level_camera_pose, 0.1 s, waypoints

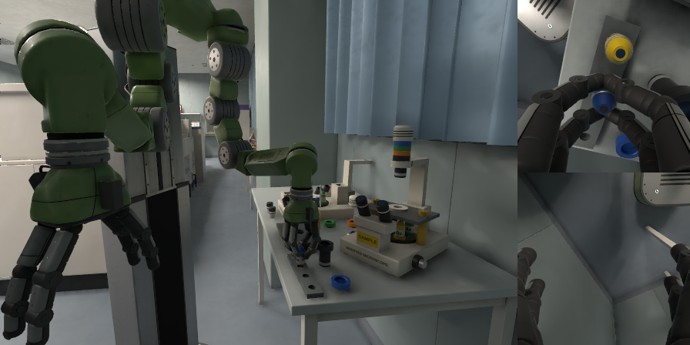R -200 189 300, 0 100 0, 38 0 93, 126, tips 18 -74 147, 18 74 147, -18 74 147, -18 -74 147. L 109 342 692, 0 100 -1, 92 1 39, 0, tips 18 5 146, 18 -5 147, -18 -5 147, -18 6 146. Base. Camera 1195, 0 17 99, 100 2 0
R450547325500600500538500593126t500500500i500500500m500500500r500500500 L527585423500600499592501539000t500500500i500500500m500500500r500500500 B500500500

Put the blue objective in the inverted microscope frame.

L541568443499600499573501568000t500483491i500525485m500525485r500476486 B500499500
